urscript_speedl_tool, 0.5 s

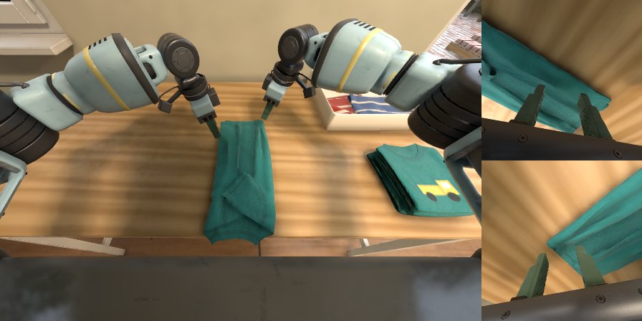R 92 354 453, -19 98 10, -42 1 -91, 41. L -81 350 368, 23 97 0, -31 7 95, 48. Base. Head 0 55. Camera 1238, 0 82 57, 100 0 0

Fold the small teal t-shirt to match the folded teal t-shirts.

speedl(in_tool([-0.015, -0.006, 0.038, -0.18, -0.15, -0.60]), a=5) # right
rq_move(161) # right
speedl(in_tool([-0.048, 0.126, 0.040, 0.02, -0.10, 0.48]), a=5) # left
rq_move(161) # left
set_base([0.000, 0.000, 0.000])
set_head([0.00, 0.00])
